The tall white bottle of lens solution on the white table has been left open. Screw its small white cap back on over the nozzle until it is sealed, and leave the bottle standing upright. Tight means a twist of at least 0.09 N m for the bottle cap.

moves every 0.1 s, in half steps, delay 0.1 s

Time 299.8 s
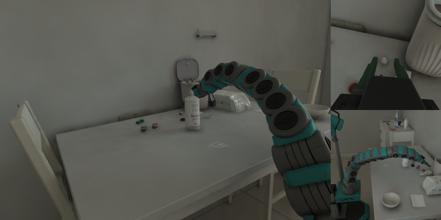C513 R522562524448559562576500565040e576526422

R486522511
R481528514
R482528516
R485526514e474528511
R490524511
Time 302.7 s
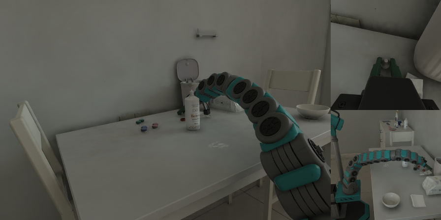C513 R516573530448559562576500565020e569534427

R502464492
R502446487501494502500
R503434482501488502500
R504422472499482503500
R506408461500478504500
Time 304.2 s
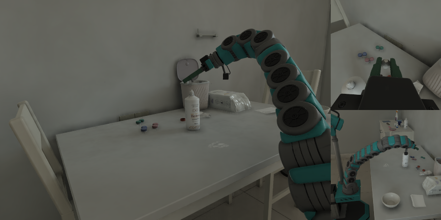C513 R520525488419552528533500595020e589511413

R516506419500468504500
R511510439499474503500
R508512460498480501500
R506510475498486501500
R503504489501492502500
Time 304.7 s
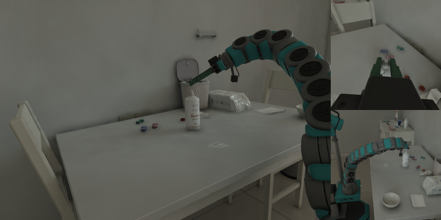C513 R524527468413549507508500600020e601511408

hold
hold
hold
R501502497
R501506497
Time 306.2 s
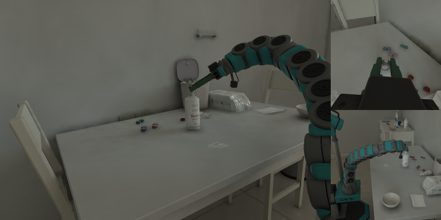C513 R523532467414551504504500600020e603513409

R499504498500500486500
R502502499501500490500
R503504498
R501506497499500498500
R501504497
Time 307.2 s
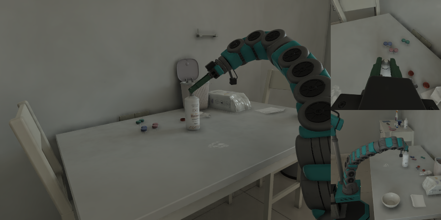C513 R523534467419559503504500600020e597510409

hold
hold
R499504498499500498500
R499510498501502497500
R500510500499510498500
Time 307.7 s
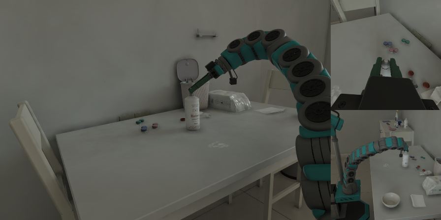C513 R523534467419559504504500600020e597510409

R498510501498520497500
R498512501498530497500
R499512503499540498500
R499512503499546498500
R499512503498550497500
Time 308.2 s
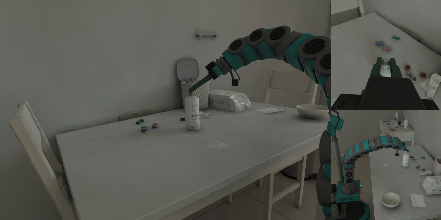C513 R523534467423558526531499595020e604505399

R499512503498550497500
R501512502496550498500
R501512502496552498500
R501512502496552498500
R502512503496552498500
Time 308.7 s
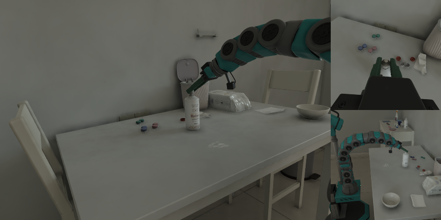C513 R524534468444558559572499569020e596495377

R502512503496552498500
R504512502494552499500
R504512502496552500500
R504512502497552499500
R506512501497552499500
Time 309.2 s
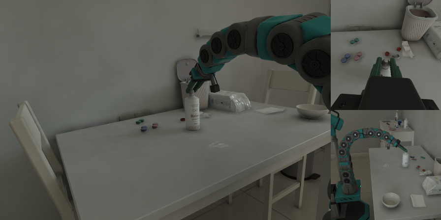C513 R524534469478559578596500527020e566494359

R505512504496552500500
R505510504496552500500
R506510501498552501500
R506510501498552501500
R504512502498548501500
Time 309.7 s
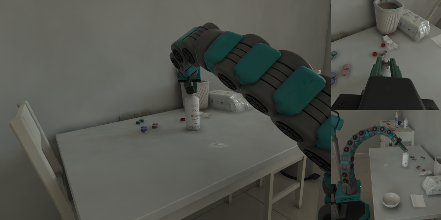C513 R525534468518559579598500478020e539504358

R504512502498542501500
R504508502498534501500
R505506504499526503514
R503502501501516502500
R503500501e494502513
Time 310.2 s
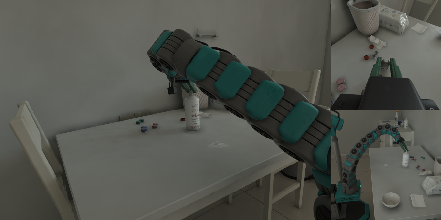C513 R526534468543559569585500447020e532511374

hold
R502498499
R501496497
hold
hold
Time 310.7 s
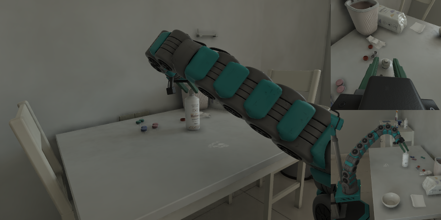C513 R526534468543559568584500446034e531511376

hold
R501498502500486500500
R501498502500474500500
R503496498500468500500
R502496499500462500500
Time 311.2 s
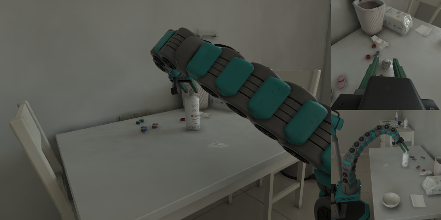C513 R525534469534559573591500458034e532509369

R502500499500456500500
R501500497500450500500e547478450
R499498498501440502500e569470464
R500494500501432502500e602454482
R499502498500426500500e624450510
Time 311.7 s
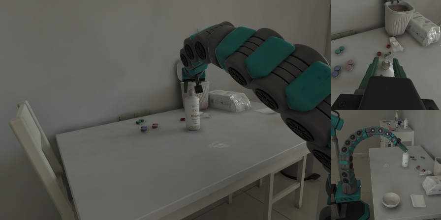C513 R525533469496559581600500505034e544502355

R498504497500424500500e635458539
R498504497500424500500e638472563
R496500498500422500500e628486585
R496500498500420500500
R497498495500416500500
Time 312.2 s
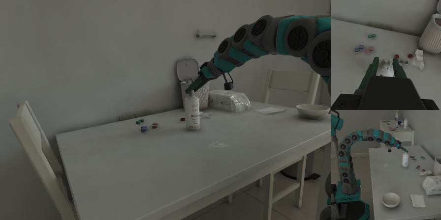C513 R524534468443559557571500571034e580492367

R501498494500418500500
R504502500500428500500
R502504499500442500500
R501502497500458500500
R500500493500472500466
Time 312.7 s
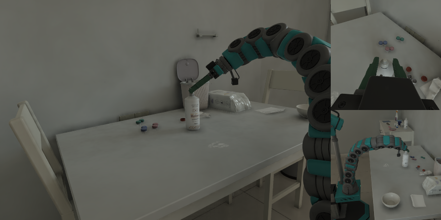C513 R524534468420559511513500599034e599501401

R500500496500486500500
hold
hold
hold
hold
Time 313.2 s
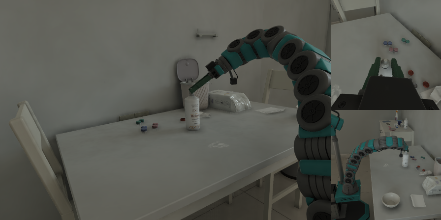C513 R523534467419559503504500600021e598504408

hold
hold
R499502498
R499508498499500498500
R499512498499504498500
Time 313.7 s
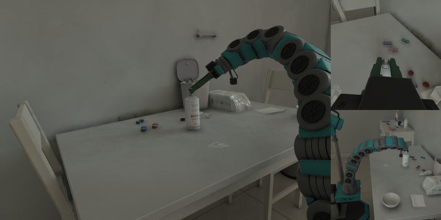C513 R523534467419559504504500600020e598504408

R498512501499514498500
R498512501498524497500
R498512504498534497500
R498512504499544498500
R499512503499550498500e475470410
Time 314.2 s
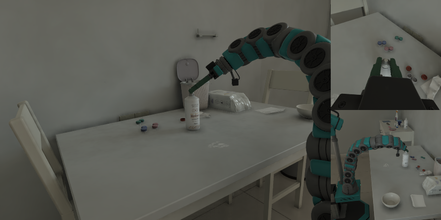C513 R523534467422559520525500597020e599500399

R500512504498552497500
R500514504498552497500
R500514504496552498500
R500514504496552498500
R500514504496552498500
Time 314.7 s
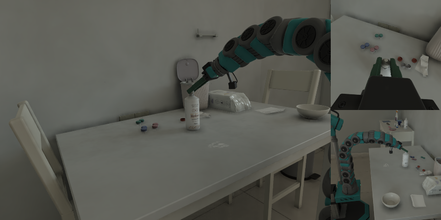C513 R524534468440559555568500574020e588493374

R501514506496554498500
R503512505496554498500
R503512505497552499500
R503512505498552501500
R505512504496552500500
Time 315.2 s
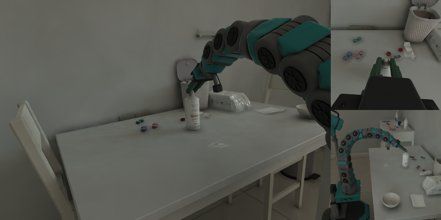C513 R524534468474559577595500532020e560497357

R506510506496552500500
R506510506497552502500
R506512506498552501500
R506514506498550501500
R506514506497546502500
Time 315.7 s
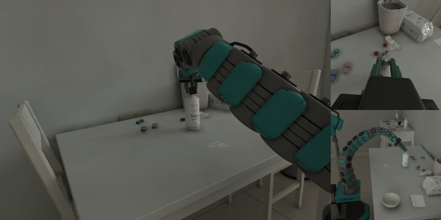C513 R525534468514559580599499483020e535510356

R506514506497540502500e491508557
R505514504497536502500e506498567
R504510502498530501500
R503508505498524501500
R505504504499516503514
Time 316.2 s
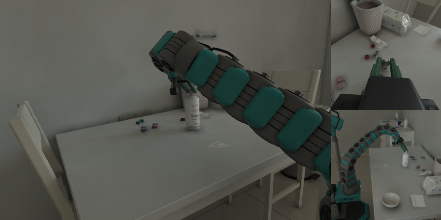C513 R526534468540558571587499451020e532513372

R505500504e503500524
hold
R503498501
hold
hold
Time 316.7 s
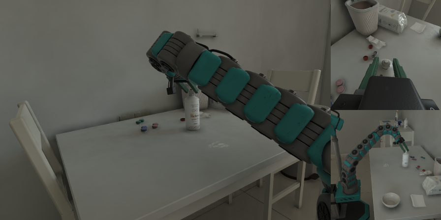C513 R526534468543559568585500447034e534514379

R502500499
hold
hold
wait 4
R504500500
hold
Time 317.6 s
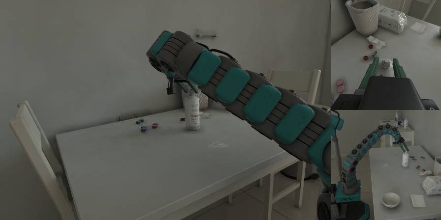C513 R526534468543559568585500447034e533513378

hold
R502500499500492500500
R500500500500482500500
R501494497502478499500
R500496500502476499500
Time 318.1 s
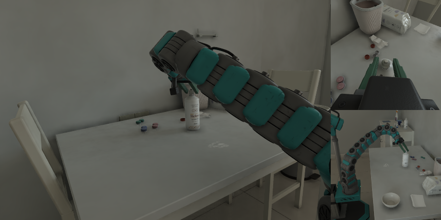C513 R526535469537559572589500454034e532512372

R497496499501468502500
R499496498501462502500
R501494497503460501500e525484449
R499494498502454499500
R499494498502446499500
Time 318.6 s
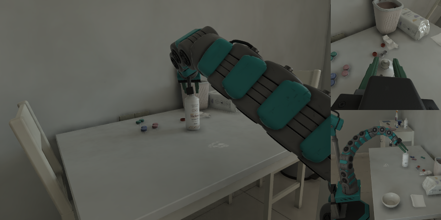C513 R525534469511559580599500486034e536508358

R498496497500440500500
R498500497500434500500e618446512
R498502497502428499500e630454535
R498502497502424499500e634468560
R495498496500420500500e627482586
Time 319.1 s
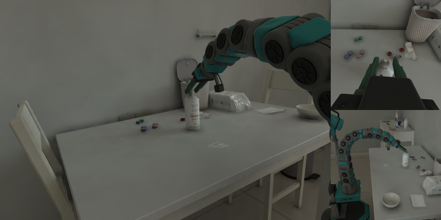C513 R524535468462559571588500547034e564495358

R495498496500416500500
R498496497501416502500
R502498499501422502500
R503500501500430500500
R503502498500442500500
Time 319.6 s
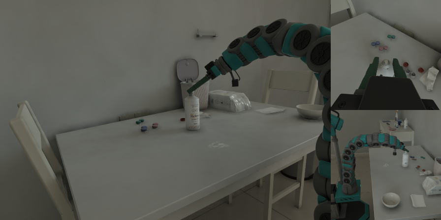C513 R523534467424559526533500595034e595496388

R502502496498456501500
R500500496498472501466
R499502498500486500500
hold
hold
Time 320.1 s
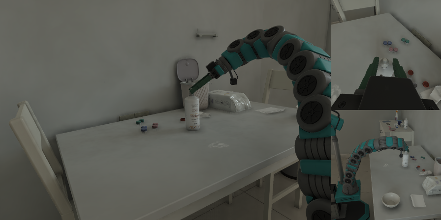C513 R524534467419559503504500600029e598503408

hold
hold
R499502498
R499508498
R499512498499506498500
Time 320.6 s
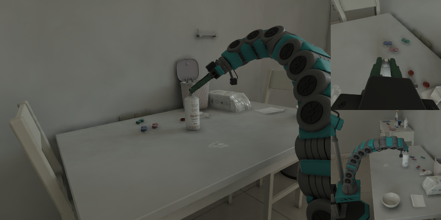C513 R523534467419559503504500600020e598503408

R498512501498514497500
R497512502500524496500
R498512504500534496500e487472430
R498512504498544497500
R498514504498550497500
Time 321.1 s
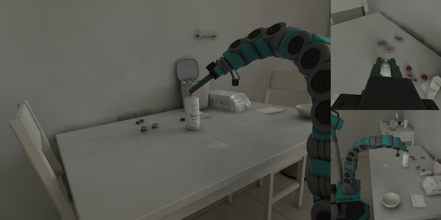C513 R524534467422559520525500597020e597499398

R499514506498552497500
R500514504498552497500
R500514504498552497500
R500514507498554497500
R501514506496554498500
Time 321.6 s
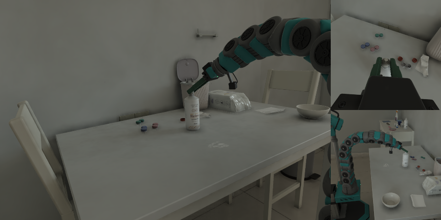C513 R524534468440559555567500574020e586493374

R501514506496552498500
R503514508496552498500
R504512507497554499500
R504512507497554499500
R504512507497552499500
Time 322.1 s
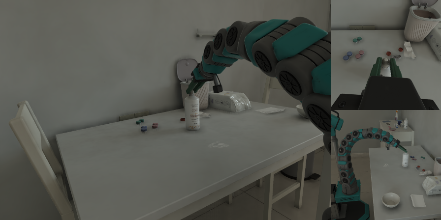C513 R525534468474559577595500532020e558498356

R504512507497552499500
R506512506497552502500
R506512506497552502500
R506514506497550499500
R506514506498546501500
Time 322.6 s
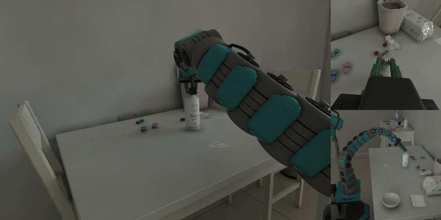C513 R525535468514559580599500483020e534511356

R506514506497540502500e493506556
R506514506497534502500e510498565
R506512506497528502500e515498566
R503510505498520501500e516504560
R505508504498516501514e518508564
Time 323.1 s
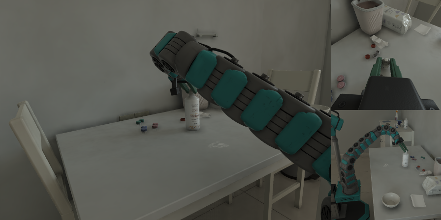C513 R526535468539559571588500452020e532513371

R507504503498512501500e516506549
R505500504
hold
R506500501
hold
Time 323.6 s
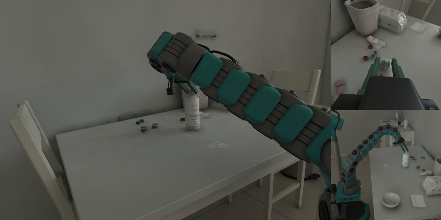C513 R526535469544559568584500446032e535515381

hold
hold
R502498499
hold
hold
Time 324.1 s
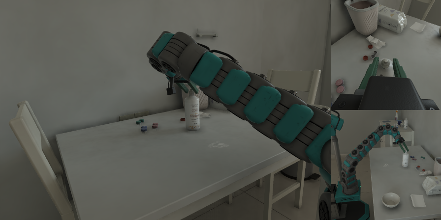C513 R526535468543559568584500446034e535514381

R500500500500492500500
R500500500500484500500
R502496496503482501500
R502496499503482501500
R500496500500478500500
